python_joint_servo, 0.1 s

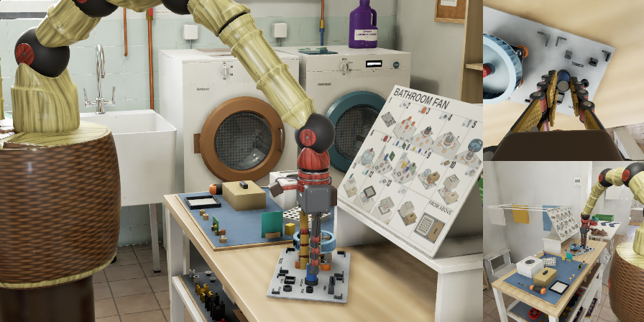R joints 65 50 28 62 0 41 -35, 333 -640 56, 0 0 -100, -50 -87 0, 20. Torso joints 396. Base. Camera -640 -1631 616, 60 76 -24, 78 -62 0
arm.servo_j([1.131, 0.867, 0.483, 1.073, 0.004, 0.711, -0.613])
arm.gripper.move(0.020)
torso.move(0.396)
base.move(0.000, 0.000, 0.000)

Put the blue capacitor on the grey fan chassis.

arm.servo_j([1.131, 0.876, 0.483, 1.068, 0.004, 0.707, -0.613])
arm.gripper.move(0.010)
